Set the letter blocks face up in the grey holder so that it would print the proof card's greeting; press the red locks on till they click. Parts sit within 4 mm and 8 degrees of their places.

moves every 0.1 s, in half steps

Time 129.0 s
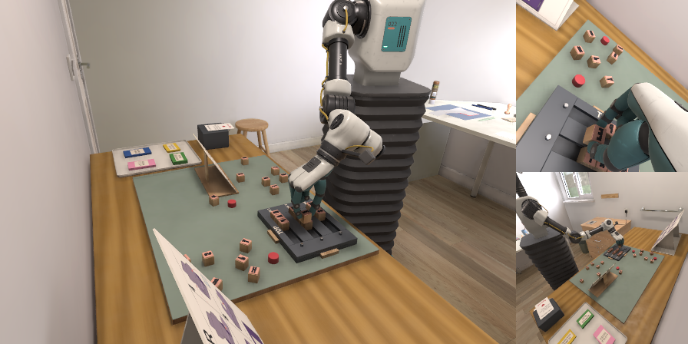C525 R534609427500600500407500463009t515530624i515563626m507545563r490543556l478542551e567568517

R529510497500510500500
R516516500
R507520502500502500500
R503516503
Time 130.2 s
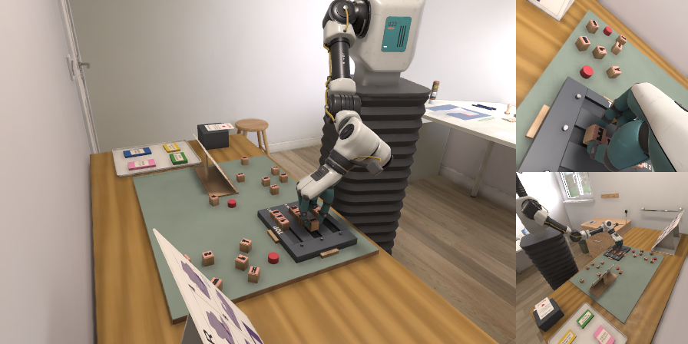C525 R538614427500600500405500468009t515530624i515563626m507545563r490543556l478542551e571567515

R501504507
R501506504
R501508504
R501508504
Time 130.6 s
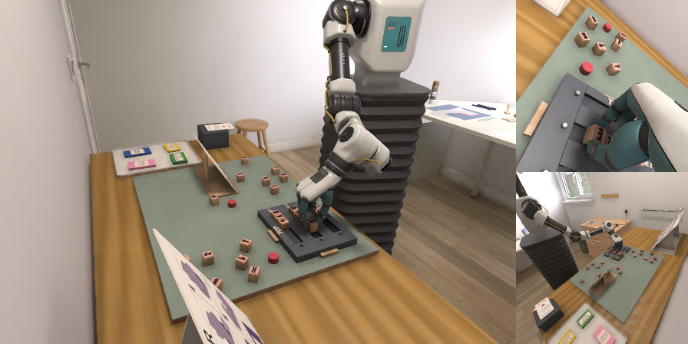C525 R538616428500600501405500469009t515530624i515563626m507545563r490543556l478542551e570568516

R501506504t500514495
R500504506
R500502506
hold
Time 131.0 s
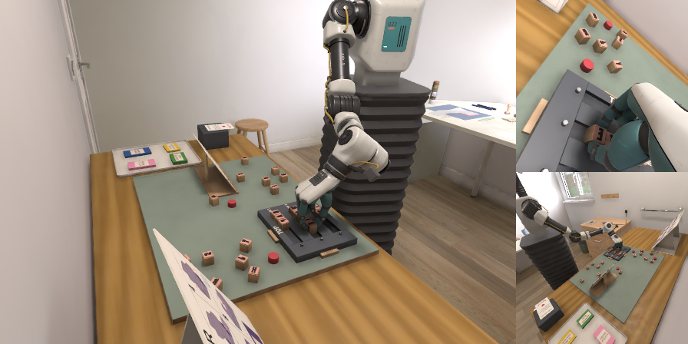C525 R537618428500600501405500468009t515530624i515562626m507545563r490543556l478542551e570568517

hold
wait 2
R500496503
hold
hold
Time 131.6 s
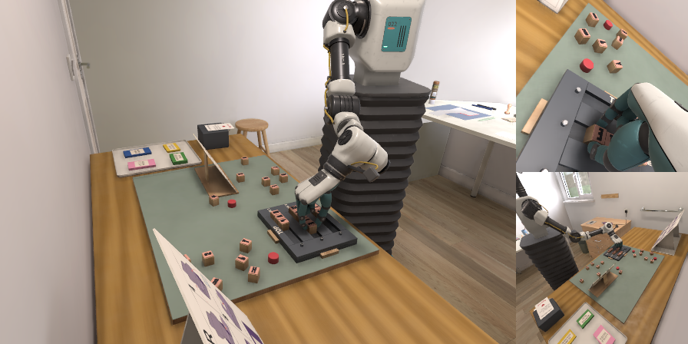C525 R537618428500600501405500469009t515529624i515562626m507545563r490543556l478542551e570568517

R500496503
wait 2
R500500503t500507498i501493498
Rt500501500i500500501
R501500502t500498500i500502500
Rt500496500i500504500
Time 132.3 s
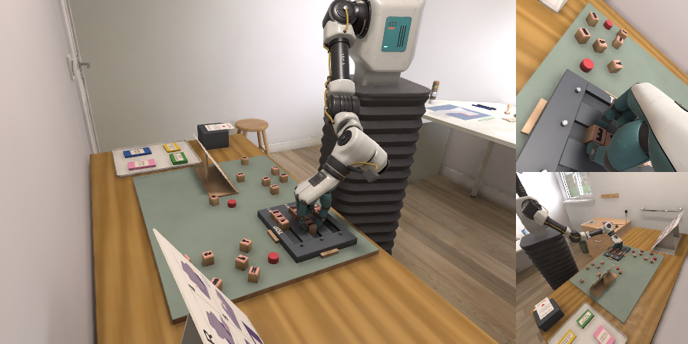C525 R537618428500600501405500469012t515527624i515563626m507545563r490543556l478542551e570568517

R501490502i500504499
R501480502
R501468502t500501500i500504500m500500502r500499502l500499501
R500464503498498501500t500501500m500500506r500496504l501498505
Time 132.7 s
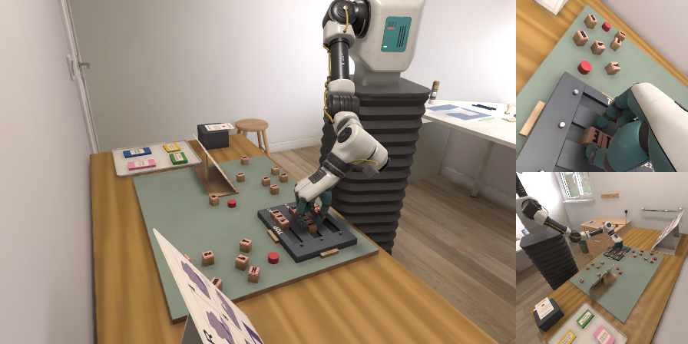C525 R537615428500600501405500469017t515525624i515567625m507545563r490543556l478542551e570568517

R491468505498494501500r500499505l500498503
R475476508500486500500m500500506r500499503l501498505
R455482509500478500500t500499500m500500503r500501504l501499504
R438484511500470500500i500499500l501499504
